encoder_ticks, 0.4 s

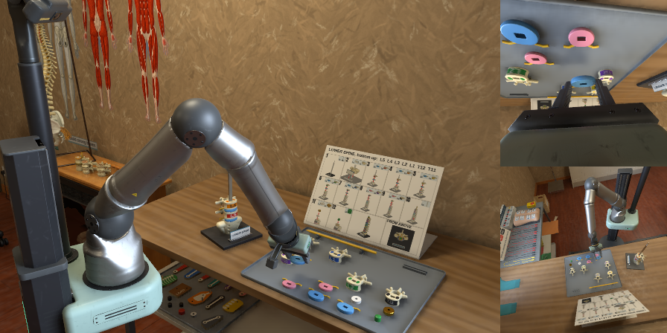R joints 65 42 42 124 55 10 -120, 519 -141 73, 54 31 -79, -50 86 -1, 45. Torso joints 477. Base. Camera -198 -1058 754, 49 81 -33, 85 -52 -1
2789,2521,2523,3454,2677,2157,688,45,477,0,0,2048

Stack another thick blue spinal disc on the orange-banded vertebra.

2687,2357,2452,3443,2574,2368,798,38,477,0,0,2048
